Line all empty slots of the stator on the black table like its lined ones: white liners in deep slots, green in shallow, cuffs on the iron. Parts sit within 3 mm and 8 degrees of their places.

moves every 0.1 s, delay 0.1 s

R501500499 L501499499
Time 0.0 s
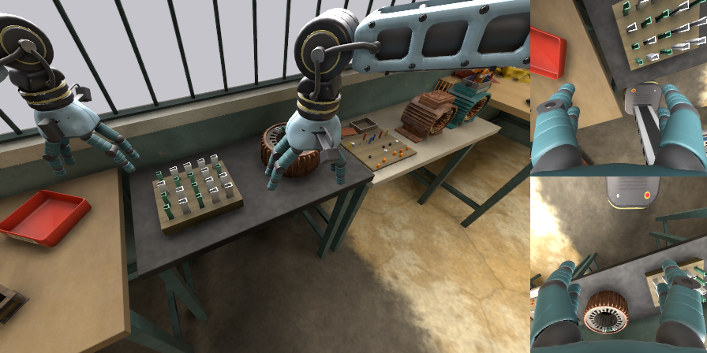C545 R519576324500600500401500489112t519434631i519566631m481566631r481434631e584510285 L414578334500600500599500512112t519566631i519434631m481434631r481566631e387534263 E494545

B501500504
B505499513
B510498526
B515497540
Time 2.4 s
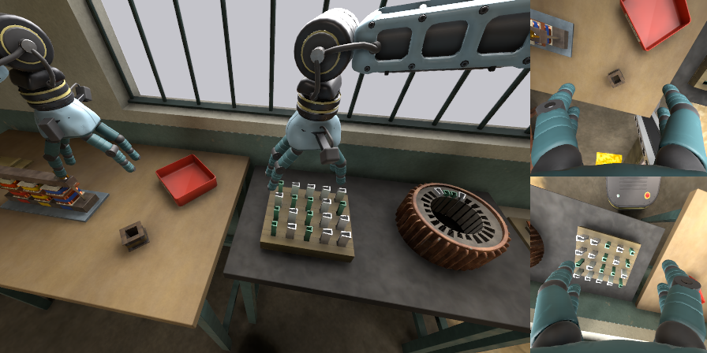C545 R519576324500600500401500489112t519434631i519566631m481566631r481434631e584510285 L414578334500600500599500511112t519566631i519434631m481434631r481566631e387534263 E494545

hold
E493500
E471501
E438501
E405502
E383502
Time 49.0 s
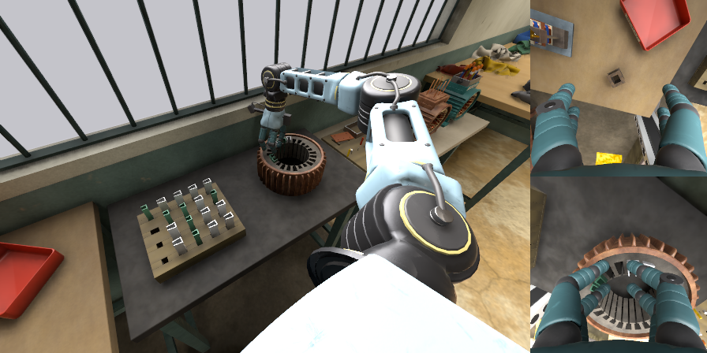C546 R506618397496600492545509589022t519480631i519519631m481520631r481480631e556552342 L365578249500600500566500575112t519566631i519434631m481434631r481566631e393534178 E451546

R493476493500509499500i500502501
R485478485500516498500i500499499
R471486475500527498500
R457493466500537497500
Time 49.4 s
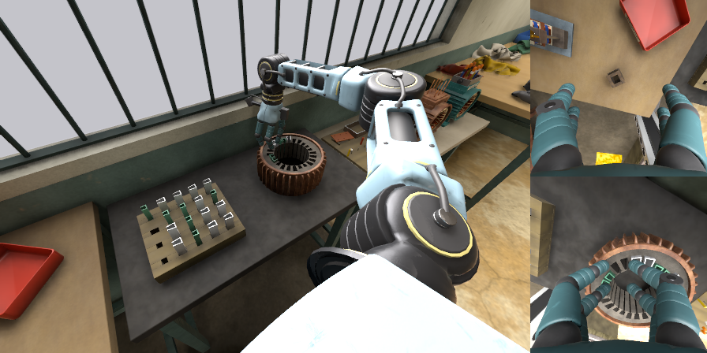C546 R503612394496600493555508583024t519480631i519521632m481520631r481480631e556551342 L365578249500600500566500575112t519566631i519434631m481434631r481566631e393534178 E451546

R441497456500545496500
R429498448500549496500e468491507
R421499443500551497500e458488507
R417499441500552497500
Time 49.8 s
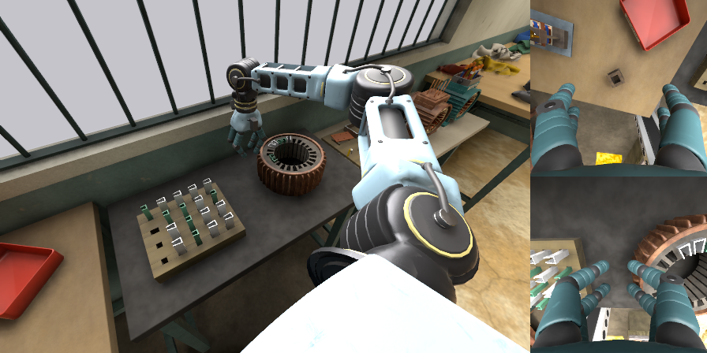C546 R483611380498600495589504546023t519480631i519520631m481520631r481480631e551549343 L365578249500600500566500575112t519566631i519434631m481434631r481566631e393534178 E451546

R416499441500553497500
R414499442500553498500
R414499443501552498500
R414500444501552499500
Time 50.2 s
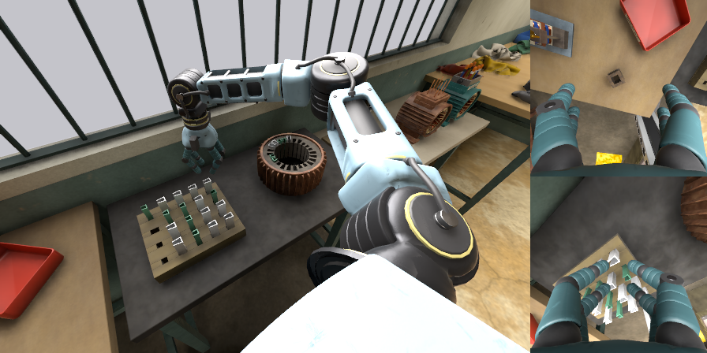C546 R455610362499600497599501487023t519480631i519520631m481520631r481480631e532545345 L365577249500600500566500575112t519566631i519434631m481434631r481566631e393534178 E451546

R417500447501552499500e420497475
R422500451501552499500e423500467
R433500459502548500500e431502464
R445503467502542500500
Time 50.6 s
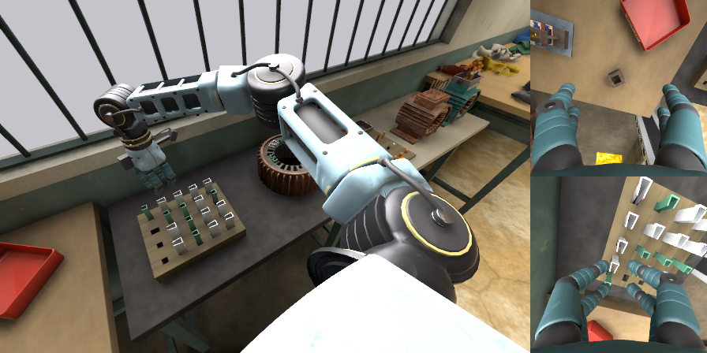C546 R428611345500600498575499434023t519480631i519520631m481520631r481480631e506544338 L366578249500600500566500575112t519566631i519434631m481434631r481566631e394534178 E451546

R461510477501532501500
R475519485501522501500
R487529493501513501500
R495534497
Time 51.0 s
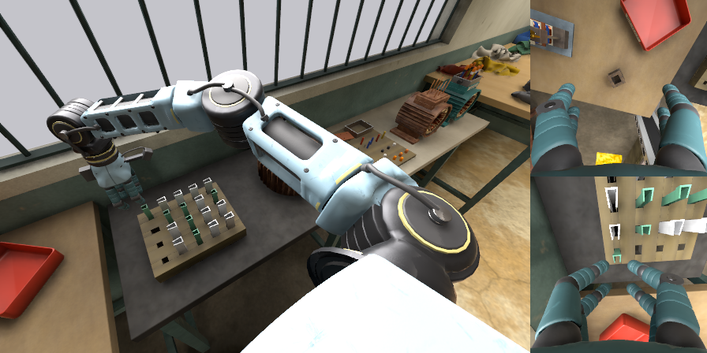C546 R414614337501600500547500412023t519480631i519520631m481520631r481480631e491546328 L366577249500600500566500575112t519566631i519434631m481434631r481566631e394534178 E451546

R500531500500502501500
R501523500
R502513501
hold
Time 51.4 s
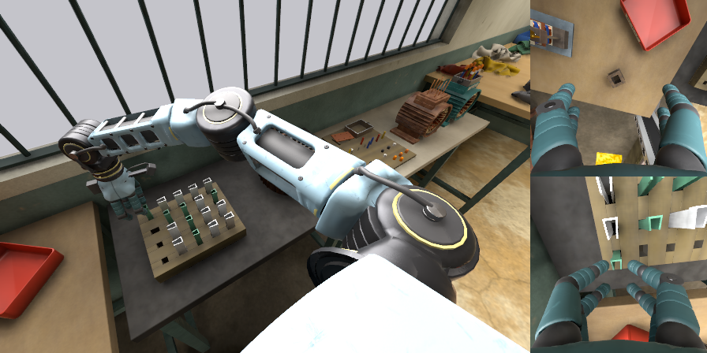C546 R413624336500600500544500410023t519480631i519520631m481520631r481480631e488552326 L366577249500600500566500575112t519566631i519434631m481434631r481566631e394534178 E451546

R502501500
hold
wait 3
R503500501
hold
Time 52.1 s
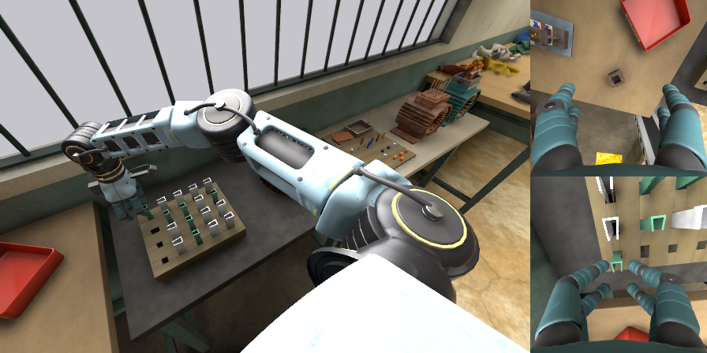C546 R413625337500600500544500410023t519480631i519520631m481520631r481480631e488553326 L366577249500600500566500575112t519566631i519434631m481434631r481566631e394534178 E451546

hold
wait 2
Rt500506500i500495500m500496500r500505500
hold
Rt500506500i500495500m500495500
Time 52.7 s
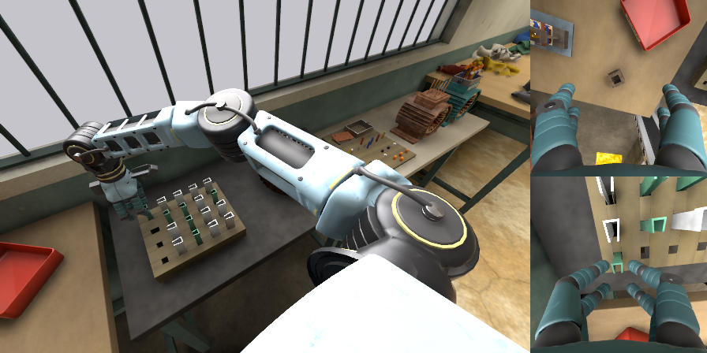C546 R414625337500600500544500410021t519481631i519519631m481519631r481481631e488553326 L366577249500600500566500575112t519566631i519434631m481434631r481566631e394534178 E451546

Rt500506500i500495500m500496500r500505500
Rt500506500i500495500m500496500r500505500
Rt500501499i500499499m500496500r500505500
Rm500496500r500505500
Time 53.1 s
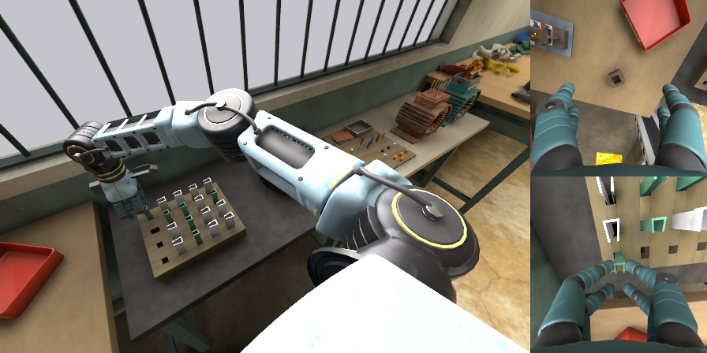C546 R414625337500600500544500410011t519488632i519515632m481514631r481487631e488553326 L366577249500600500566500575112t519566631i519434631m481434631r481566631e394534178 E451546

Ri500499499m500496500r500505500
Rm500495500r500505500
Rr500505500
Rm500495500
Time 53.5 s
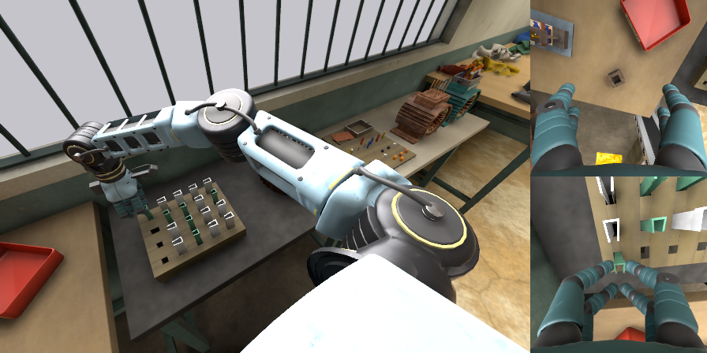C546 R414625337500600500544500410013t519487631i519516631m481508631r481493631e488553326 L366577249500600500566500575112t519566631i519434631m481434631r481566631e394534178 E451546

Rt500502499i500495498m500497498r500503498
Rt500506498i500490497m500492496r500508496
Rt500509496i500485494m500487493r500513493
R502494500t500510496i500485494r500513493
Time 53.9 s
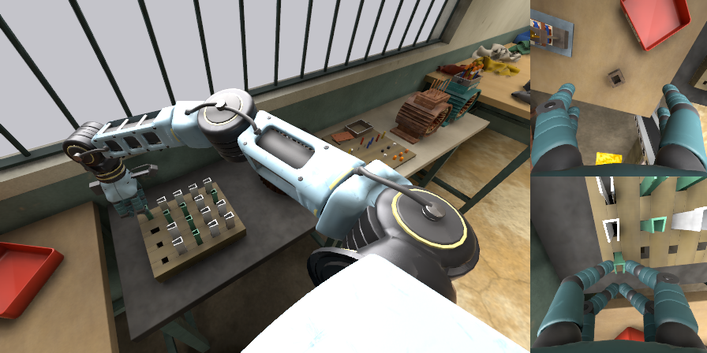C546 R414625337500600500544500410011t519487631i519515631m481507631r481494631e488553326 L366577249500600500566500575112t519566631i519434631m481434631r481566631e394534178 E451546

R502484500r500513493
R502468499
R502449499
R502437499500497500500m500487494
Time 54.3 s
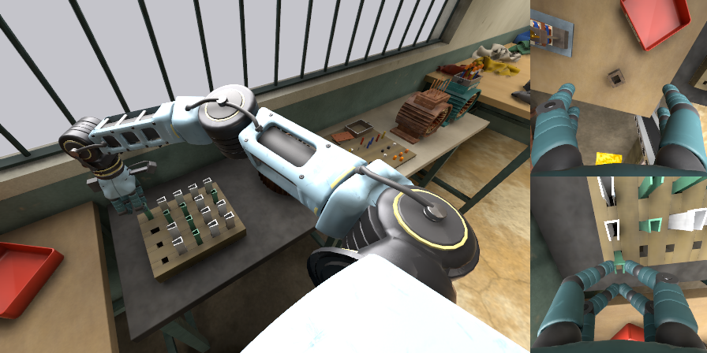C546 R414621337500600500544500410009t519488630i519514631m481506630r481495630e489551327 L366577249500600500566500575112t519566631i519434631m481434631r481566631e394534178 E451546

R504434500500493500500
R508445500500486499500
R514463501500478499500
R523480504500469500500
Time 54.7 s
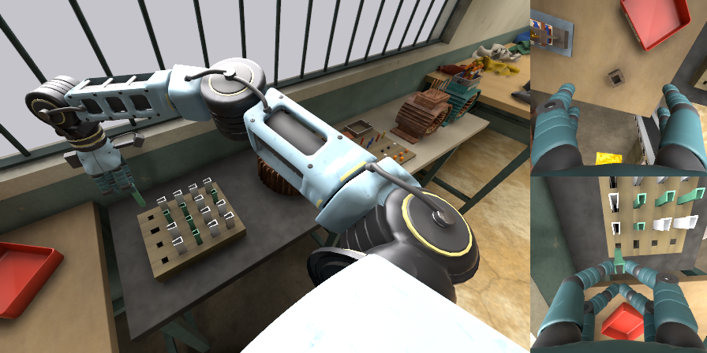C546 R414600337500600500550500414009t519488630i519514631m481506630r481495630e491541327 L366577249500600500566500575112t519566631i519434631m481434631r481566631e394534178 E451546

R532492507500460500500
R542497511499453500500
R551499514499448499500e546495525
R559500518499445499500e553497525
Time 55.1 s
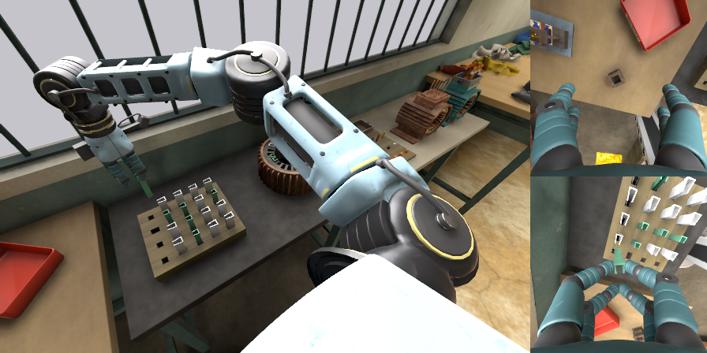C546 R423596339500600500581501442009t519488630i519514631m481506630r481495630e500538333 L366577249500600500566500575112t519566631i519434631m481434631r481566631e394534178 E451546

R565500522500444499500e560500523
R570500525500444499500
R572500528500444499500
R572500530500444498500
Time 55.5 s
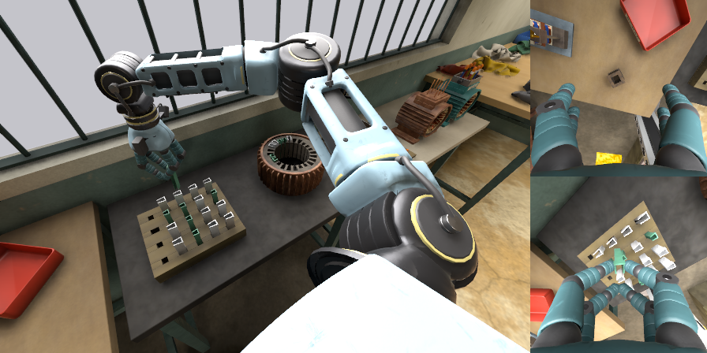C546 R443596346500600500600500502009t519488630i519514631m481506630r481495630e520538341 L366577249500600500566500575112t519566631i519434631m481434631r481566631e394534178 E451546

R572500531500444498500
R571500532500444498500
R570500533500444499500
R569500535501444499500
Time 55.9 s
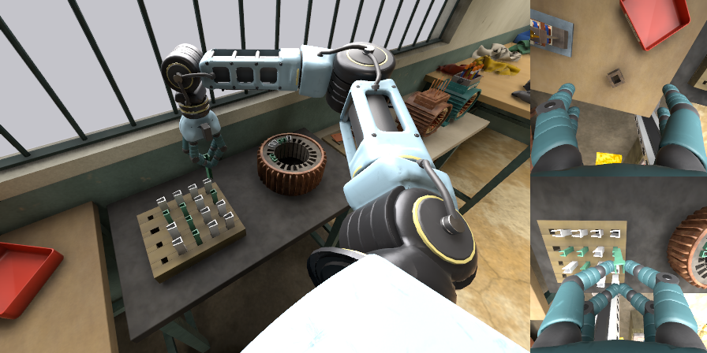C546 R467595356500600501578499562009t519488630i519514631m481506630r481495630e543542344 L365577249500600500566500575112t519566631i519434631m481434631r481566631e393534178 E451546

R568500535501443499500
R566500536501443499500
R563500535501444498500
R558500534501445499500
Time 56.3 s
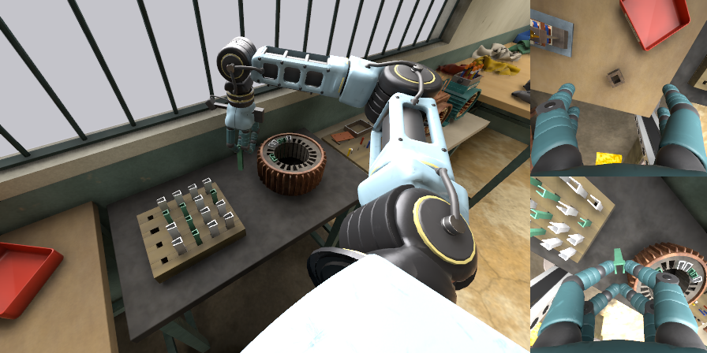C546 R489595368499600502524498597009t519488630i519514631m481506630r481495630e561548340 L365577249500600500566500575112t519566631i519434631m481434631r481566631e393534178 E451546

R552500531501447499500
R543500527501451499500
R535500523501458499500
R527502517501466499500
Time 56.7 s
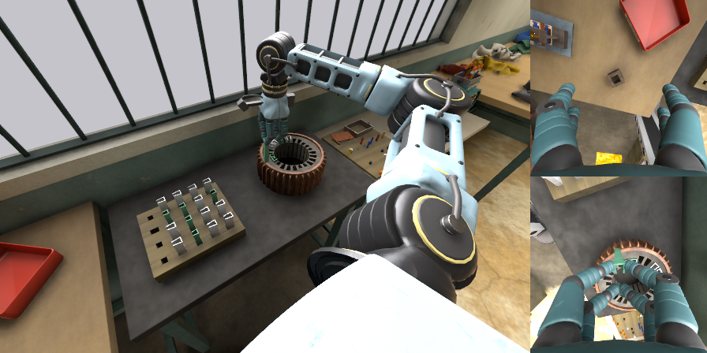C546 R506596378498600502463497593009t519488630i519514631m481506630r481495630e571552335 L365577249500600500566500575112t519566631i519434631m481434631r481566631e393534178 E451546

R519505512501475499500
R512507507501484500500
R506508503
R503506500
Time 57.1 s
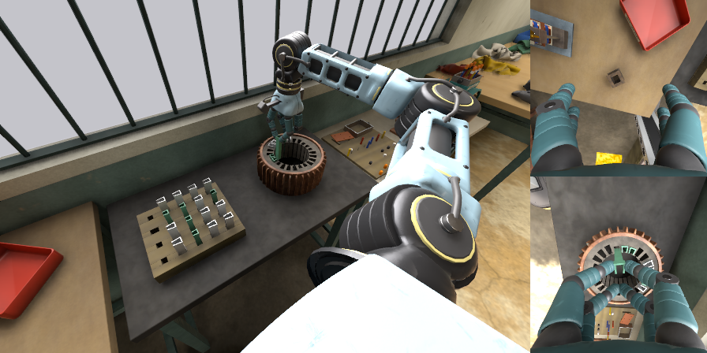C546 R514597384498600502435497576009t519488630i519514631m481506630r481495630e573553334 L365577249500600500566500575112t519566631i519434631m481434631r481566631e393534178 E451546

R501504499
hold
hold
hold
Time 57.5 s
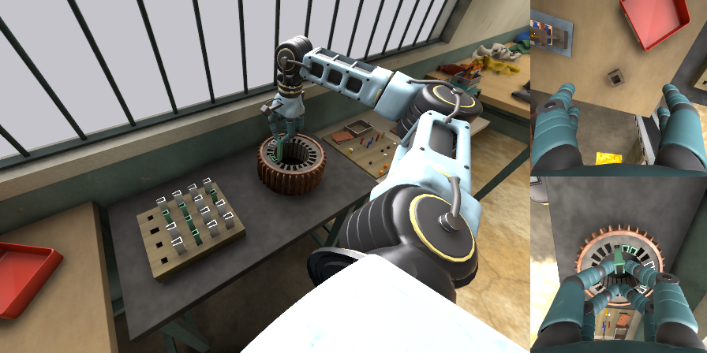C546 R514599384498600502433497574009t519488630i519514631m481506630r481495630e574553333 L365577249500600500566500575112t519566631i519434631m481434631r481566631e393534178 E451546

hold
hold
R500499498
R499499498
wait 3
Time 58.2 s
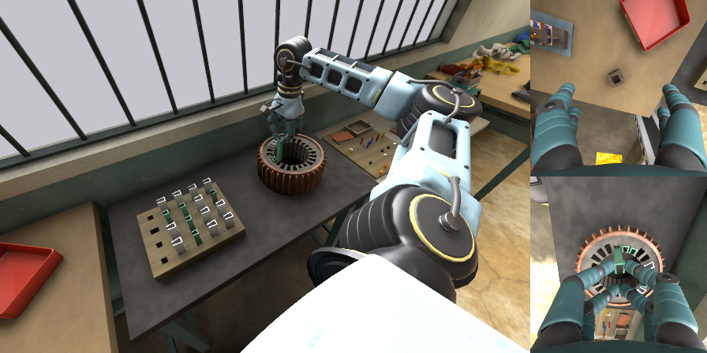C546 R514599384498600502433497574009t519488630i519514631m481506630r481495630e574553334 L365577249500600500566500575112t519566631i519434631m481434631r481566631e393534178 E451546

hold
R501502498501496500500
R500504497501493501500
R500506497
R500506498
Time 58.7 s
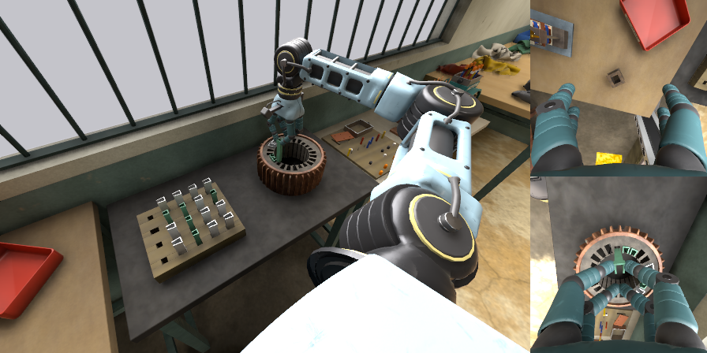C546 R514600383497600503430496571009t519488630i519514631m481506630r481495630e574553333 L365577249500600500566500575112t519566631i519434631m481434631r481566631e393534178 E451546

R501506499
R501505499
R501505499
R500505499
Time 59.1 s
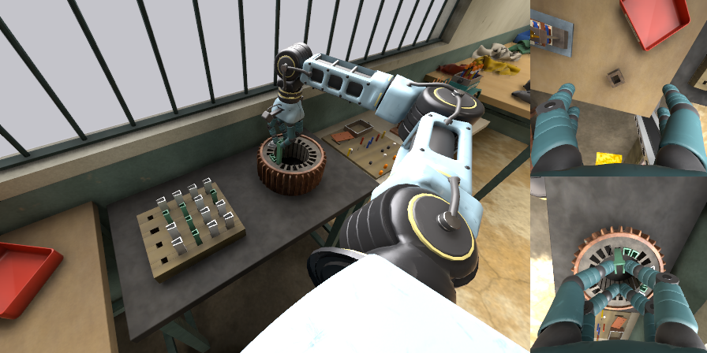C546 R514602383497600503429496570009t519488630i519514631m481506630r481495630e575554333 L365577249500600500566500575112t519566631i519434631m481434631r481566631e393534178 E451546

hold
hold
hold
hold
R501504499
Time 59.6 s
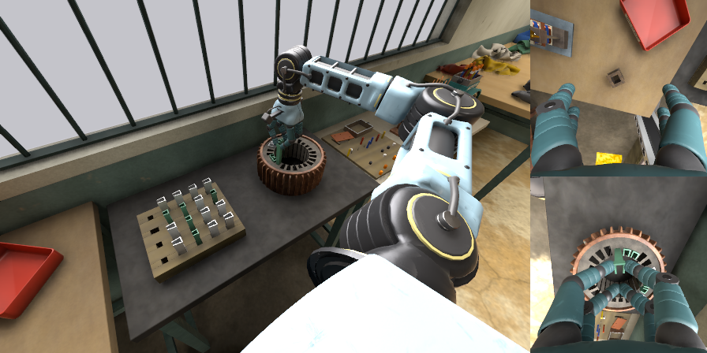C546 R514603384497600503429495570009t519488630i519514631m481506630r481495630e575554333 L365577249500600500566500575112t519566631i519434631m481434631r481566631e393534178 E451546

R501508499
R501517499
R500524499
R500530499
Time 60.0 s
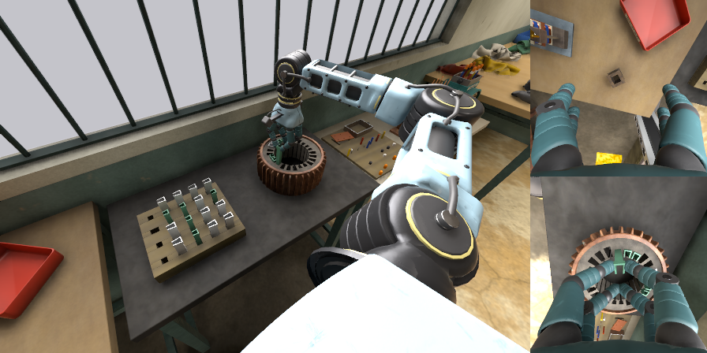C546 R514606384497600503429495570009t519489630i519514631m481506630r481495630e575554333 L365577249500600500566500575112t519566631i519434631m481434631r481566631e393534179 E451546

R501532499
R501527499
R501520499
hold
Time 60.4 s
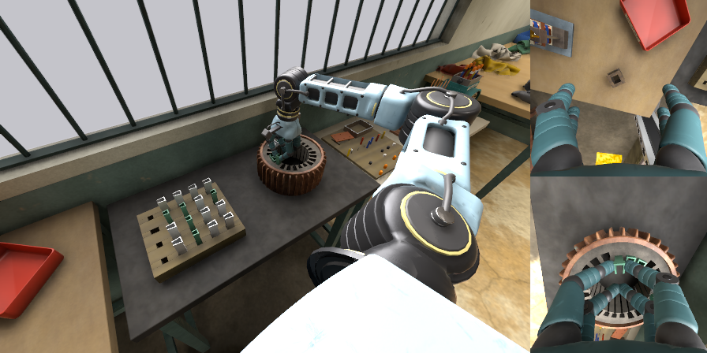C546 R514615383497600503429496570009t519489630i519514631m481506630r481495630e575555333 L365577249500600500566500575112t519566631i519434631m481434631r481566631e393534178 E451546

R501506499501500500500
hold
hold
hold
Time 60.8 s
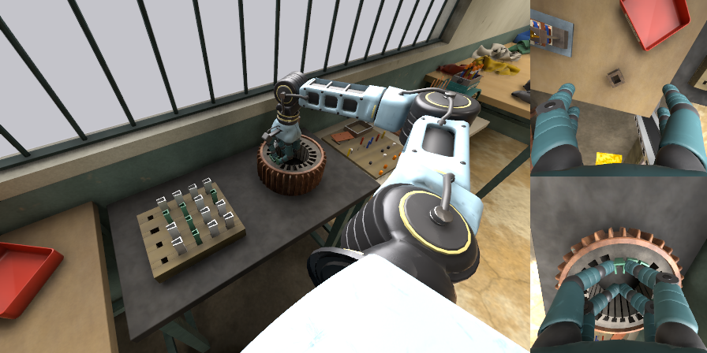C546 R514617383496600503429495570009t519489630i519514631m481506630r481495630e575555333 L365577249500600500566500575112t519566631i519434631m481434631r481566631e393534178 E451546

Rt500506498i500489496m500490496r500510496
Rt500502500i500496499m500497499r500503499
Rt500499500i500501500m500501500r500499500
Rt500497500i500503500m500503500r500497500
Rt500495500i500505500m500505500r500495500
Rt500492500i500507500m500511500r500488500
Rt500495500i500505500
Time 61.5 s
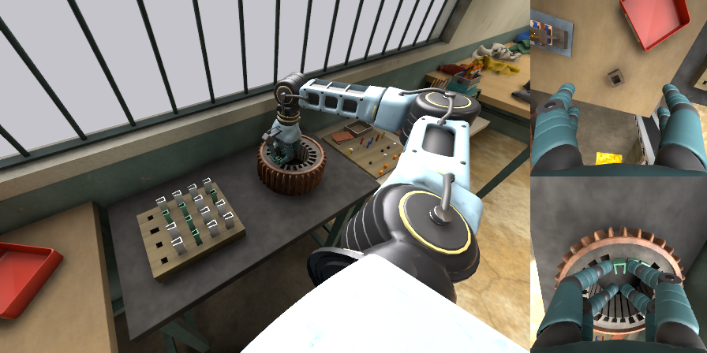C546 R514618383497600503429495570018t519484631i519518631m481510631r481491631e575555333 L365577249500600500566500575112t519566631i519434631m481434631r481566631e393534178 E451546

Ri500501500
R500497499i500498500r500496500
R500489500i500498500m500502500
R500481499499501499500
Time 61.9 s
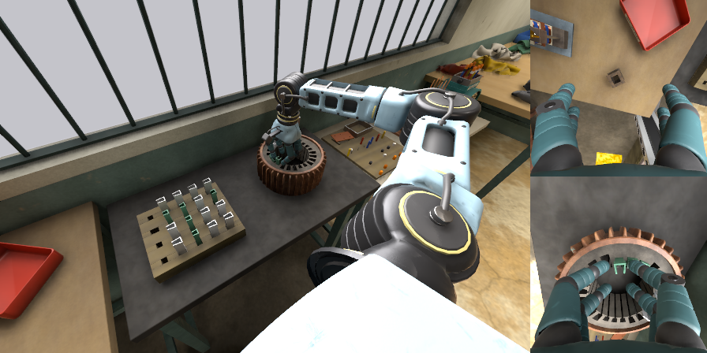C546 R514617383497600504429495570024t519480631i519520631m481519631r481481631e575555333 L365577249500600500566500575112t519566631i519434631m481434631r481566631e393534178 E451546

R502481494496505497500
R505486489493508494500
R506494486492510493500
R506500487492509493500
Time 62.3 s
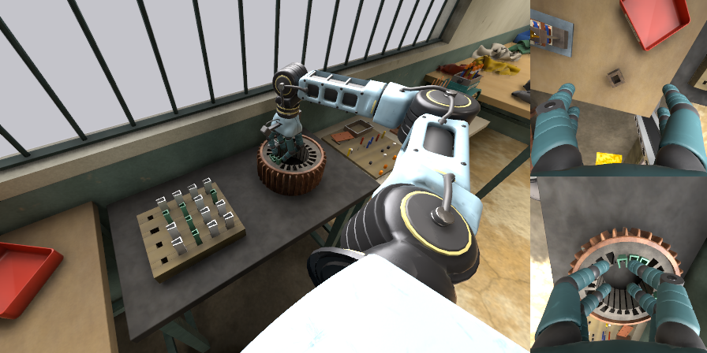C546 R515612381501600499433501574023t519480631i519520631m481520631r481481631e574555333 L365577249500600500566500575112t519566631i519434631m481434631r481566631e393534178 E451546

R504508491495507495500
R503514495
R501516497
R501515498
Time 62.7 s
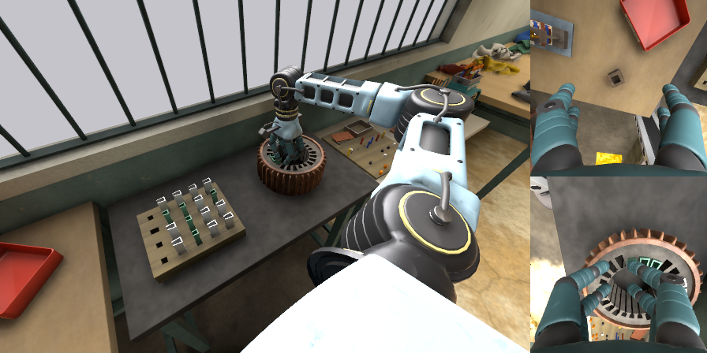C546 R516615379505600493439509579022t519480631i519519631m481520631r481481631e573555334 L365577249500600500566500575112t519566631i519434631m481434631r481566631e393534178 E451546

R501512499
Ri500502501
hold
Ri500503501
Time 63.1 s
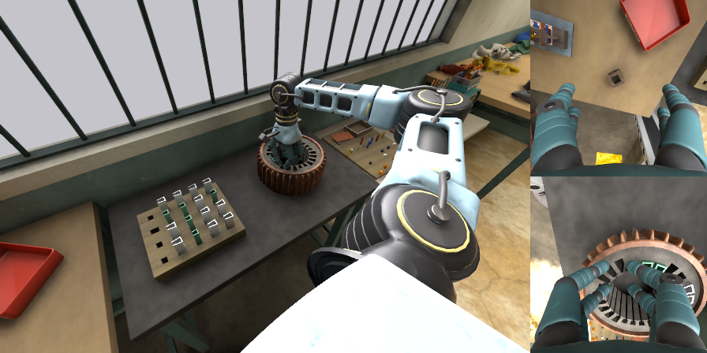C546 R516618379505600493439509579021t519480631i519518630m481520631r481481631e573555335 L365577249500600500566500575112t519566631i519434631m481434631r481566631e393534178 E451546

hold
Ri500504501
R500495499
R500485499i500504502
R499478498500504500500
R497477494501510499500i500499500
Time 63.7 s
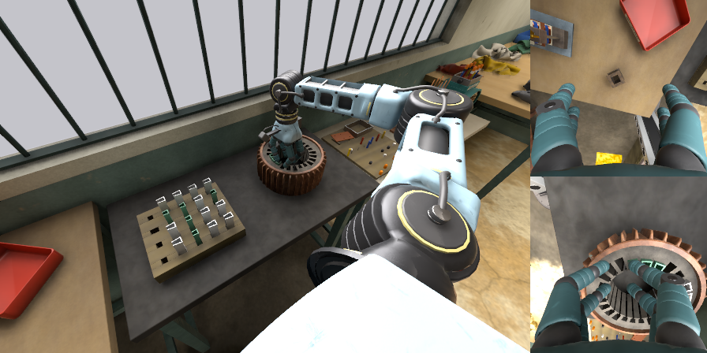C546 R516616378505600493439509579025t519480631i519521632m481520631r481481631e573555334 L365577249500600500566500575112t519566631i519434631m481434631r481566631e393534178 E451546

R493483487501519499500
R488490481502528498500
R482495473503537498500
R476498467503546498500
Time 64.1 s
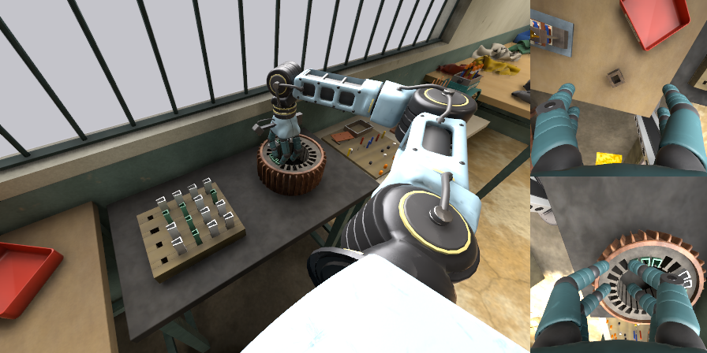C546 R514610375505600493459508591024t519480631i519520631m481520631r481481631e573554334 L365577249500600500566500575112t519566631i519434631m481434631r481566631e393534178 E451546

R469499459504552498500
R462499453503556498500
R457499449503557498500
R453499448503558499500e474494513
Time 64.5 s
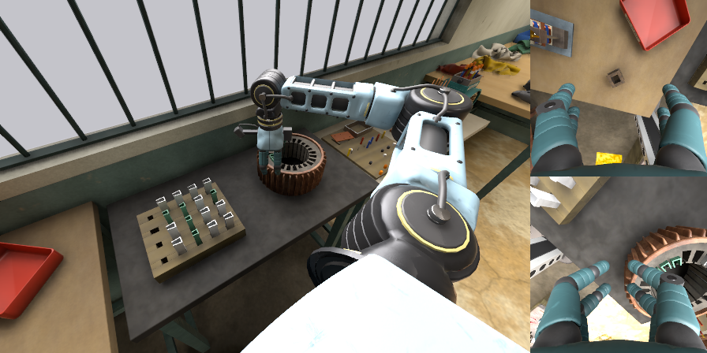C546 R503610361505600495517504598024t519480631i519520631m481520631r481481631e572554335 L365577249500600500566500575112t519566631i519434631m481434631r481566631e393534178 E451546

R450499448503558499500e468490515
R449499448503558499500e461491518
R448499449503558500500e454491517
R447500450502558500500e449492516
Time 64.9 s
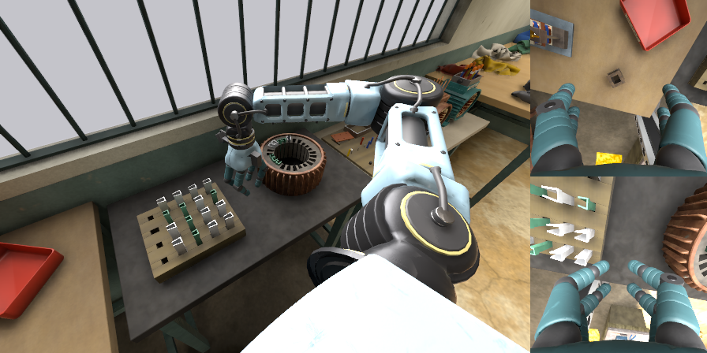C546 R486610344504600497574499567024t519480631i519520631m481520631r481481631e562552340 L365578249500600500566500575112t519566631i519434631m481434631r481566631e393534178 E451546

R446500451502558500500e442489513
R446500453502558500500
R446500455502558500500
R446500458502558501500
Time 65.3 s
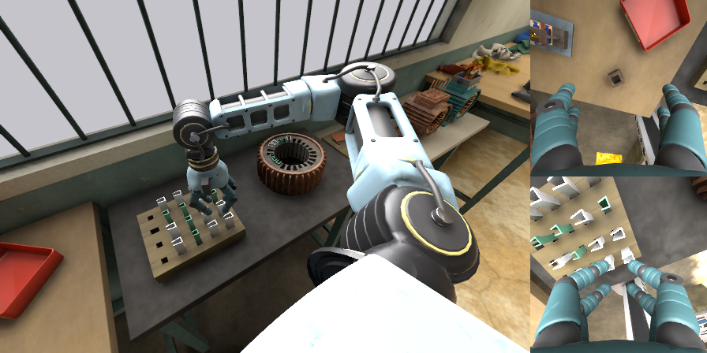C546 R468610328503600498600497507024t519480631i519520631m481520631r481481631e544548345 L365577249500600500566500575112t519566631i519434631m481434631r481566631e393534178 E451546

R449500462502558501500
R454500467502556502500
R462500473501550502500
R469500479501543502500
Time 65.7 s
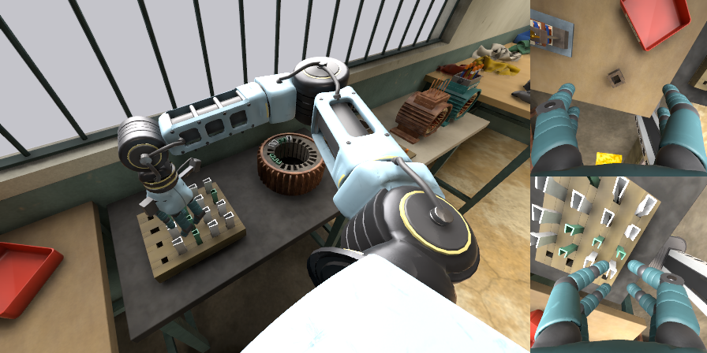C546 R452610316501600499583498444024t519480631i519520631m481520631r481481631e524546344 L365577249500600500566500575112t519566631i519434631m481434631r481566631e394534178 E451546

R478506484501533501500
R485514489500523501500e480502494
R492525494500514501500
R497532498
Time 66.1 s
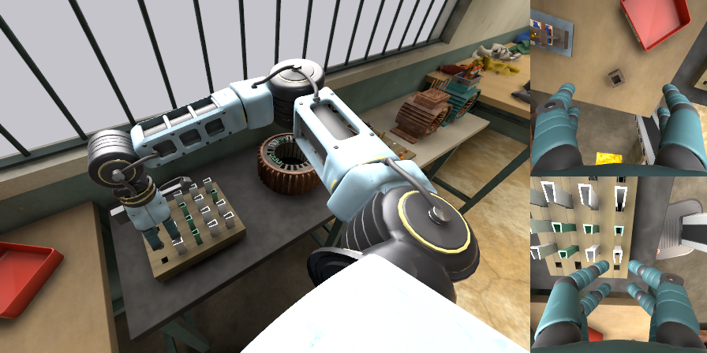C546 R444613311501600500557500418024t519480631i519520631m481520631r481481631e514547341 L365577249500600500566500575112t519566631i519434631m481434631r481566631e394534178 E451546

R500533499
R501527500
R501518500
hold
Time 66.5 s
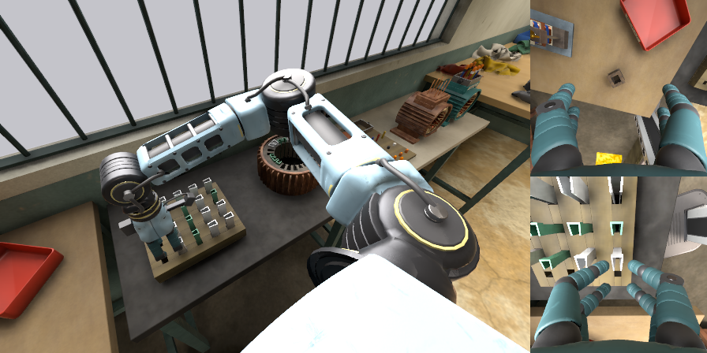C546 R443623311500600500554500416024t519480631i519520631m481520631r481481631e512550341 L365577249500600500566500575112t519566631i519434631m481434631r481566631e393534178 E451546

R501503499
hold
hold
hold
hold
